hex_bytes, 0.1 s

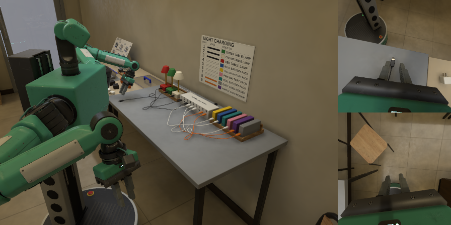R -114 507 487, 19 97 -17, -68 0 -74, 25. L -330 658 1615, -42 86 -28, -56 -1 83, 28. Base. Camera 723, 0 45 89, 100 -1 0

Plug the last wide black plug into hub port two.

800800800800800800C5C7E07F784D7F0803819BF6800800800
